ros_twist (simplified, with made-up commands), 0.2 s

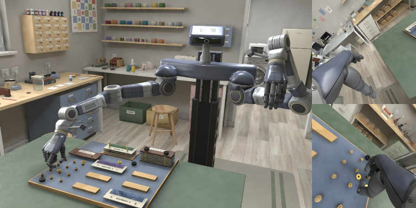R 670 -501 865, 0 0 -100, 100 0 0, 15, tips 17 25 106, 17 67 108, 6 43 74, -10 40 66, -21 39 60. L 443 322 1212, 0 0 -100, -100 0 0, 96, tips 15 12 123, 21 -106 124, 4 -106 125, -13 -107 122, -28 -104 102. Base. Camera 1509 271 1482, -90 -34 -29, -36 93 3

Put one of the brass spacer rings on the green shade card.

right_twist: {linear: {x: -0.001, y: 0.000, z: -0.002}, angular: {x: 0.00, y: 0.00, z: 0.00}}
right_gripper: {position: 0.014}
right_thumb: {thumb_x: -0.002, thumb_y: 0.006, thumb_z: 0.004}
right_index: {index_x: -0.005, index_y: 0.010, index_z: 0.005}
right_middle: {middle_x: 0.000, middle_y: 0.000, middle_z: 0.005}
right_ring: {ring_x: 0.000, ring_y: 0.000, ring_z: 0.000}
right_little: {little_x: 0.000, little_y: 0.000, little_z: 0.000}
left_twist: {linear: {x: -0.002, y: 0.000, z: 0.001}, angular: {x: 0.00, y: 0.00, z: 0.00}}
left_gripper: {position: 0.096}
left_thumb: {thumb_x: 0.000, thumb_y: 0.000, thumb_z: 0.000}
left_index: {index_x: 0.000, index_y: 0.000, index_z: 0.000}
left_middle: {middle_x: 0.000, middle_y: 0.000, middle_z: 0.000}
left_ring: {ring_x: 0.000, ring_y: 0.000, ring_z: 0.000}
left_little: {little_x: 0.000, little_y: 0.000, little_z: 0.000}
cmd_vel: {linear: {x: 0.000, y: 0.000}, angular: {z: 0.00}}
